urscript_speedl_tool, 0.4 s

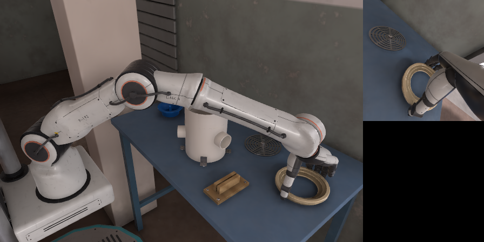R 367 643 649, -1 100 -1, 75 1 67, 136, tips 23 -22 172, 30 156 173, 6 157 174, -18 151 172, -40 145 147. Base. Camera 664, -1 53 85, 100 2 0

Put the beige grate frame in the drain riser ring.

speedl(in_tool([0.053, -0.015, -0.119, 0.00, -0.01, -0.02]), a=5)
rq_move(0)
set_thumb([-0.004, -0.001, 0.001])
set_index([0.000, 0.000, 0.000])
set_middle([0.000, 0.000, 0.000])
set_ring([0.000, 0.000, 0.000])
set_little([0.000, 0.000, 0.000])
set_base([0.000, 0.000, 0.000])
